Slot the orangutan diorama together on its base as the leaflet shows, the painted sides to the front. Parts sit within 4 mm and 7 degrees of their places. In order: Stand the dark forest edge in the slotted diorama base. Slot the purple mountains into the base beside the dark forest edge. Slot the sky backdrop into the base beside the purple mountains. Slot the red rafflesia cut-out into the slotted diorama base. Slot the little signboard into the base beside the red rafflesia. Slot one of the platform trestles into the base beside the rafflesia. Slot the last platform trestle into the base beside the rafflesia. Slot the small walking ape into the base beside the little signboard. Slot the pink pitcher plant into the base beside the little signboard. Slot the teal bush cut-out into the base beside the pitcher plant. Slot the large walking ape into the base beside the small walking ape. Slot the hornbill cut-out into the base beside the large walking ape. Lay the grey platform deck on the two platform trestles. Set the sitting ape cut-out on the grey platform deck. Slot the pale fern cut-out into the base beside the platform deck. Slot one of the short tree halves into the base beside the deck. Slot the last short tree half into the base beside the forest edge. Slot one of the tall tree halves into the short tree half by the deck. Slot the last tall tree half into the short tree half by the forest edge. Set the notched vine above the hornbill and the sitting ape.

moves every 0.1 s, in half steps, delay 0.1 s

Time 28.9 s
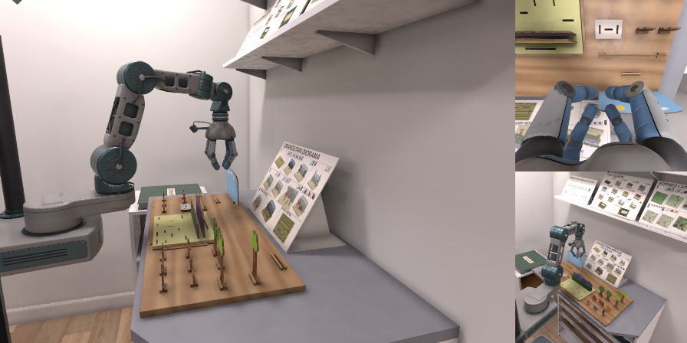C512 R464551551500600500548500588028t500476658i523500657m500524657r477500657e407479508

R528510595
R525518587
R522524570
R514528543
R508524518
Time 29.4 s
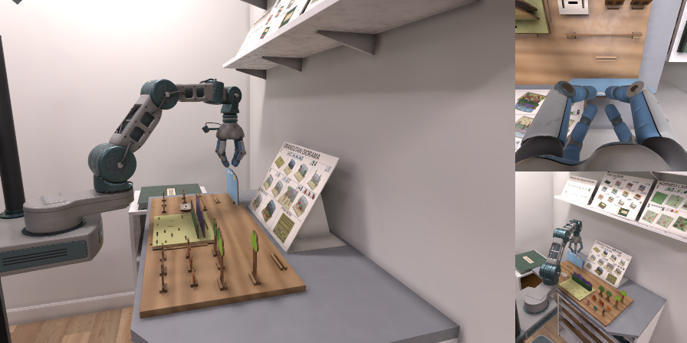C512 R470554575500600500548500588028t500476658i523500657m500524657r477500657e417490526

R503512506
R501502501500500500500
hold
hold
R497500497
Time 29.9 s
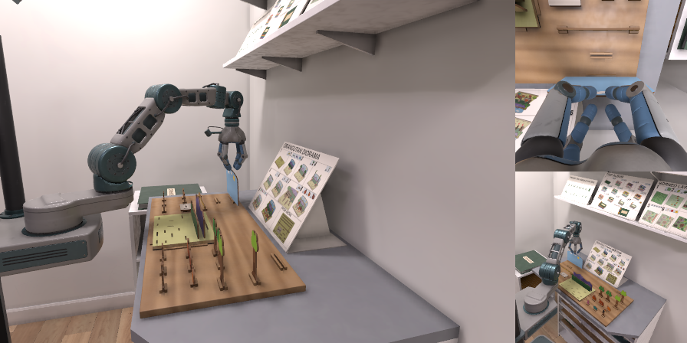C512 R471558577500600500548500588028t500476658i523500657m500524657r477500657e419493528

R494502497
R496512499
R499522499
R501530499
R501528499
